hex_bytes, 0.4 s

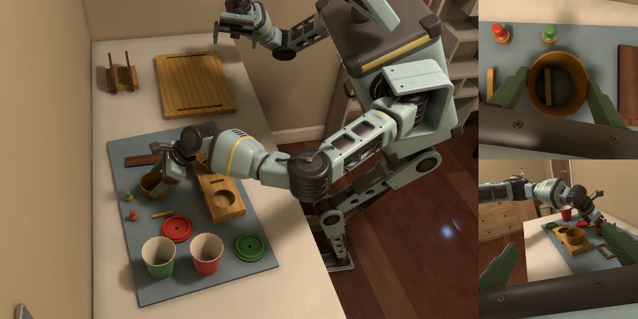R 24 737 1193, -4 7 -100, -100 -7 4, 110. L -192 951 792, -60 80 -6, -10 0 99, 76. Base. Camera 1006, 4 73 68, 100 -5 0

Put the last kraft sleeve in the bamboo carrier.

8008008008008008000008827B669B80080080051A800800800
